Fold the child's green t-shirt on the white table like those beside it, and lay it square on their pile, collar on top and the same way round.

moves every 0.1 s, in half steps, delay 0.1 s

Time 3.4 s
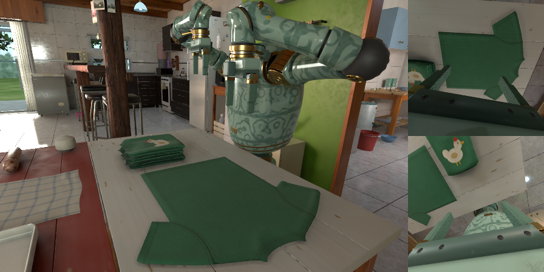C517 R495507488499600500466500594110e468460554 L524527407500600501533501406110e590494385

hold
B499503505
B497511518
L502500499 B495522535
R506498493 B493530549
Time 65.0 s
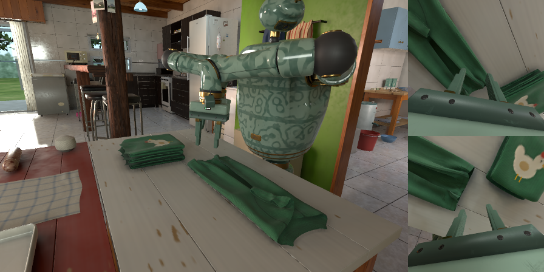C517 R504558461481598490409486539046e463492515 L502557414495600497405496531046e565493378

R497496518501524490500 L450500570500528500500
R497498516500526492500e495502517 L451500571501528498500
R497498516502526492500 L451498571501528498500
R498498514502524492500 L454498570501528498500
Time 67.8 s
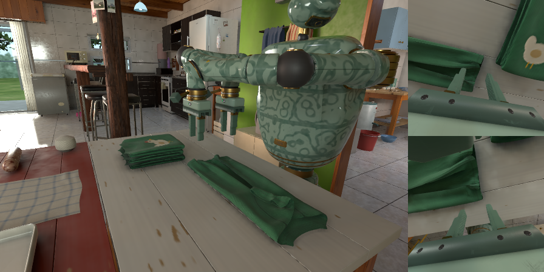C517 R522557450500600500449500586046e480489507 L494557434500600500450500586046e554500393

hold
hold
R500508500 L500506500
R502516499 L501516496
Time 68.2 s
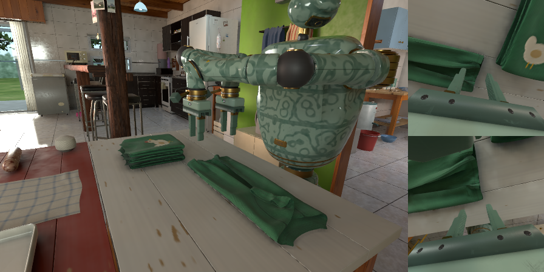C517 R522557450500600500449500586046e480489507 L494557433500600500449500586046e554500393

R504528495 L502528494
R504538495 L500538494
R504544495 L500542494
R504546495 L500544492
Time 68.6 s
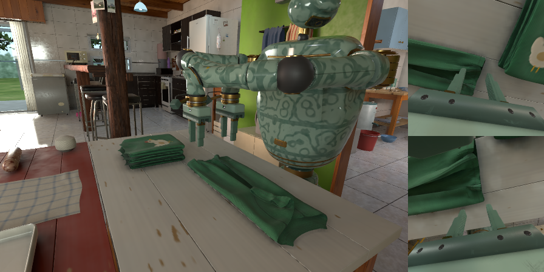C517 R523562449500600500449500586046e480494506 L494562433500600500449500586046e554504393

R504542495 L500542494
R503538497 L501536496
R502532501 L500530500
R500526500 L500526500
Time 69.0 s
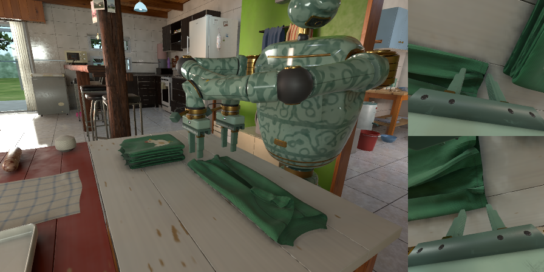C517 R523573448500600500449500586046e481501504 L494573431500600500450500586046e555510393

R500522500 L502524501
R502522501 L502522501
R502520501 L502520501
R500518500 L502518501
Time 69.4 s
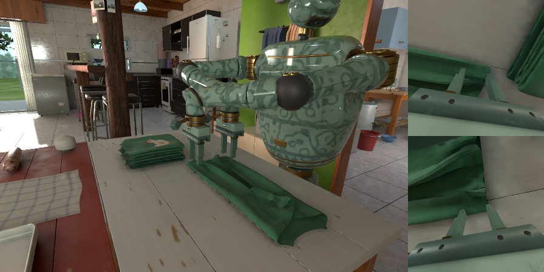C517 R523578448500600500449500586046e481505503 L494578431500600500450500586046e555514394

R500512500 L500512500
R500508500 L500508500
L500502500500498500500
L502500501
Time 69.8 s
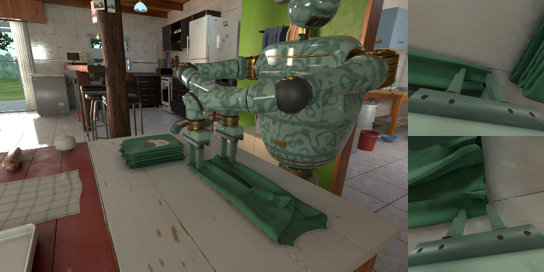C517 R523581448500600500449500586046e481507503 L494581431500600500450500586046e555516395

R502498501
hold
hold
R500502500 L500502500
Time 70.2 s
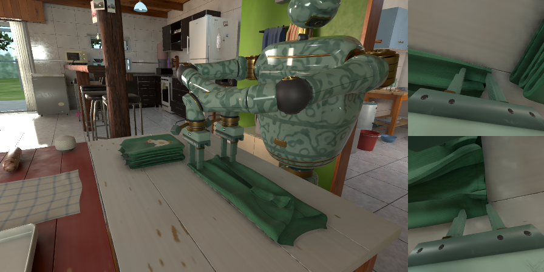C517 R523581448500600500449500586046e481507503 L494582431500600500449500586046e555516395

R500506500 L500504500
R502506501 L500506500
R501506502 L502506501
hold
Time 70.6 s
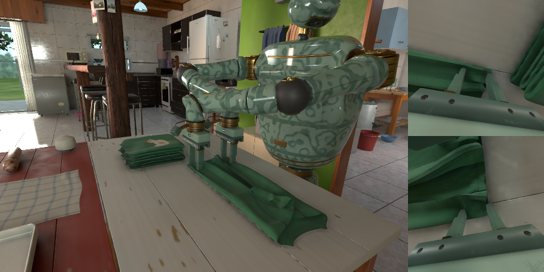C517 R523582448500600500449500586046e481508503 L494582431500600500449500586046e555516395

hold
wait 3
R502502499502500501496 L501502498500500500496
R503504497502500501490 L501504496500500500490
R504502495 L504504495
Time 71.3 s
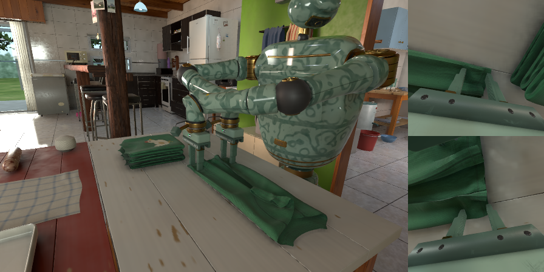C517 R523583448500600500449500586046e482508503 L494583431500600500449500586044e556516395

R503502497500500500496 L504502495500500500496
R504502495 L504502495
R504502495500500500496 L504502495498500499496
L504502495
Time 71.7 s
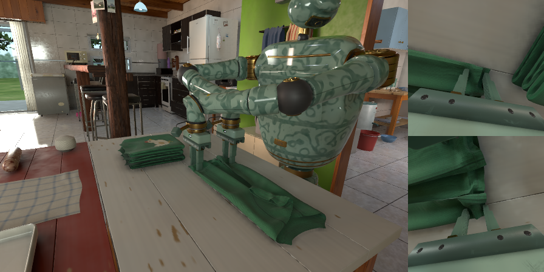C517 R524583447500600501449499586032e482508501 L494583430500600500449500586032e556517394

R503502497500500500495 L504502495500500500495
R504502495 L504502495
R504502495500500500496 L504502495500500500496
R504502495 L504502495
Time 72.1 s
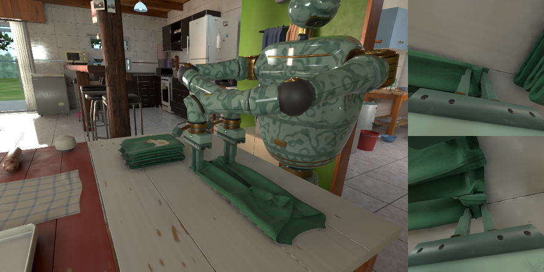C517 R524583446499600501449499586024e482508500 L495583429500600500449500586023e556517393

R504504495498500499495 L504502495500500500495
R504502495 L504502495
R503502497500500500495 L504502495500500500496
R504504495 L504502495
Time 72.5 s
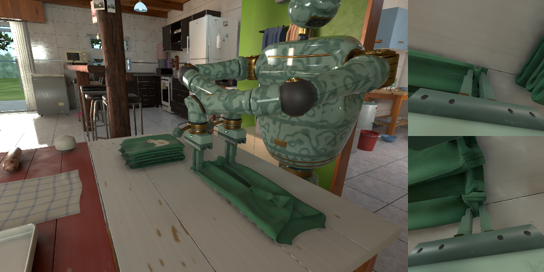C517 R525583445499600500449500586016e483508500 L496583428500600500449500586015e557517392

R504502495501500498494 L502502494500502500494
R504502495501500498494e502510499 L502502494498500499494
L504502495
L504502495500500500500
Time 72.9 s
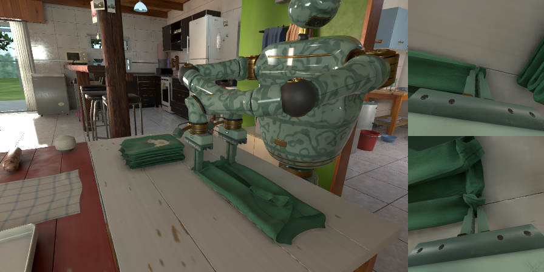C517 R525583444500600501449499586007e483509499 L496583427500600500449500586006e557517391

hold
L501502498500500500490
hold
hold
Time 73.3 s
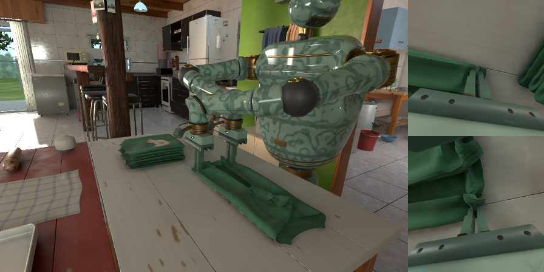C517 R525583444500600501449499586007e483509499 L496583427500600500449500586005e558517391

hold
R502498499502500501500 L501498498502500501500
R503492497 L501492496
R504484495503500503500 L502482494503500503500
R504476495503500503500 L503474497505500504500
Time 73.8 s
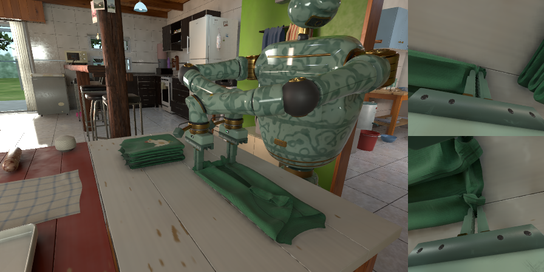C517 R526582444499600501449499586007e483508498 L496582426500600501449499586005e558516390

R504470493503500503500 L504470495
R504468493504500501500 L504468493504500501500
R504468493504500501500 L505468491504500501500
R505468491503500503500 L505468491506500502500
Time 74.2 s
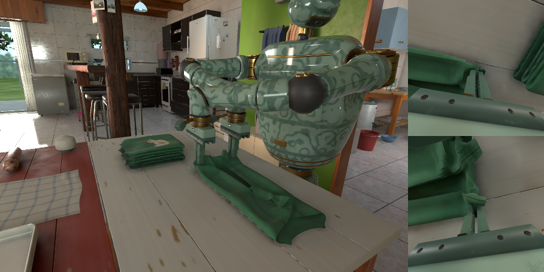C517 R526576442497600504449495586007e484502494 L497576425497600504449496586005e560513386

R508468488505500504500 L506468487505500504500e512480474
R511470485508500502500 L509468484505500504500
R512468481508500502500 L512468481505500504500
R513466477505500504500 L513468477505500504500
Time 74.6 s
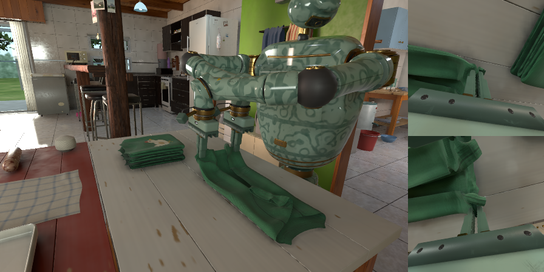C517 R528569439495600509450490586007e486496489 L499569422495600508449491586005e562510380

R513468477505500504500 L513470477508500502500
R515472479505500504500 L513472479508500502500
R511480485505500504500 L509478484505500504500
R507486490505500504500 L505486489505502504500
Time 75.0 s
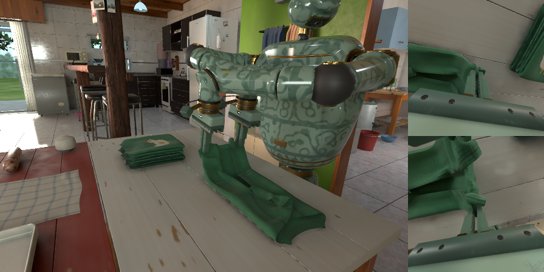C517 R530563435493599512450486585007e491490482 L501563418493599512449486585005e567507374

L504494495
R501498498 L502498499
hold
hold
